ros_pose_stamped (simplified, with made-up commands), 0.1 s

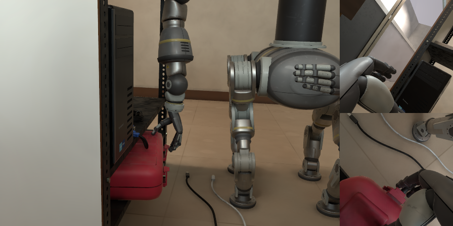R 230 -457 254, 12 -65 -75, -14 73 -66, 69, tips 13 3 104, 17 87 105, 3 82 105, -11 83 102, -23 83 89. L 518 -88 533, -31 -95 -7, -90 32 -29, 81, tips 13 10 103, 18 -89 104, 3 -89 105, -11 -90 102, -24 -88 86. Camera 1351 -284 623, -96 -13 -23, -14 99 3
right_pose: {position: {x: 0.2305, y: -0.4573, z: 0.2536}, orientation: {x: -0.086, y: 0.931, z: -0.354, w: 0.034}}
right_gripper: {position: 0.0688}
right_thumb: {thumb_x: 0.0125, thumb_y: 0.0029, thumb_z: 0.1041}
right_index: {index_x: 0.0175, index_y: 0.0866, index_z: 0.1051}
right_middle: {middle_x: 0.0033, middle_y: 0.0821, middle_z: 0.1049}
right_ring: {ring_x: -0.0106, ring_y: 0.0831, ring_z: 0.1024}
right_little: {little_x: -0.0233, little_y: 0.0826, little_z: 0.0886}
left_pose: {position: {x: 0.5182, y: -0.0883, z: 0.5335}, orientation: {x: 0.336, y: -0.649, z: 0.478, w: 0.487}}
left_gripper: {position: 0.0806}
left_thumb: {thumb_x: 0.0126, thumb_y: 0.0103, thumb_z: 0.1033}
left_index: {index_x: 0.0178, index_y: -0.0890, index_z: 0.1043}
left_middle: {middle_x: 0.0033, middle_y: -0.0895, middle_z: 0.1053}
left_ring: {ring_x: -0.0106, ring_y: -0.0901, ring_z: 0.1021}
left_little: {little_x: -0.0237, little_y: -0.0878, little_z: 0.0858}

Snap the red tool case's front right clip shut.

right_pose: {position: {x: 0.2306, y: -0.4574, z: 0.2537}, orientation: {x: -0.086, y: 0.931, z: -0.354, w: 0.034}}
right_gripper: {position: 0.0640}
right_thumb: {thumb_x: 0.0125, thumb_y: 0.0073, thumb_z: 0.1042}
right_index: {index_x: 0.0174, index_y: 0.0876, index_z: 0.1049}
right_middle: {middle_x: 0.0033, middle_y: 0.0814, middle_z: 0.1049}
right_ring: {ring_x: -0.0106, ring_y: 0.0805, ring_z: 0.1024}
right_little: {little_x: -0.0233, little_y: 0.0804, little_z: 0.0900}
left_pose: {position: {x: 0.5182, y: -0.0882, z: 0.5334}, orientation: {x: 0.336, y: -0.649, z: 0.478, w: 0.487}}
